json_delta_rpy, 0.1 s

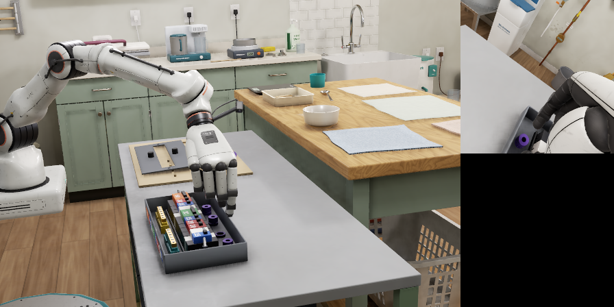R 599 -605 109, 5 0 -100, 5 -100 1, 23, tips 21 35 176, 21 98 178, 9 61 105, -14 56 97, -30 56 85. Base. Camera 339 -1883 605, 20 94 -27, 97 -23 -5

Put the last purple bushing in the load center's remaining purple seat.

{"arm": {"position": {"x": 6.4, "y": 27.6, "z": -0.3}, "rotation": {"roll": 0.4, "pitch": -0.6, "yaw": 2.8}, "ring": {"ring_x": 0.0, "ring_y": 1.0, "ring_z": 0.0}}}
